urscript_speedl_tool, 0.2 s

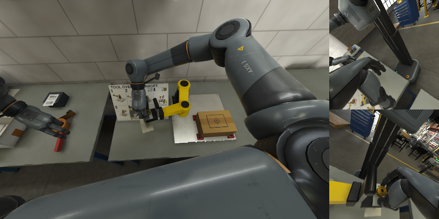R -96 501 298, 11 99 4, -11 5 -99, 26, tips 15 25 124, 26 70 125, 6 64 123, -14 42 56. L -488 473 176, 1 100 -2, -95 2 31, 77, tips 17 0 124, 28 -93 125, 6 -93 125, -13 -41 66. Base. Head -13 58. Camera 827, 0 85 53, 100 0 0

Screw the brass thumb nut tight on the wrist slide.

speedl(in_tool([0.003, 0.008, 0.002, 0.01, -0.01, -2.08]), a=5) # right
rq_move(177) # right
set_thumb([0.000, 0.000, 0.000]) # right
set_index([0.000, 0.000, 0.000]) # right
set_middle([0.000, 0.005, 0.000]) # right
set_ring([0.000, 0.000, 0.000]) # right
speedl(in_tool([0.000, 0.000, 0.000, 0.00, 0.00, 0.00]), a=5) # left
rq_move(51) # left
set_thumb([0.000, 0.000, 0.000]) # left
set_index([0.000, 0.000, 0.000]) # left
set_middle([0.000, 0.000, 0.000]) # left
set_ring([0.000, 0.000, 0.000]) # left
set_base([0.000, 0.000, 0.00])
set_head([0.00, 0.00])
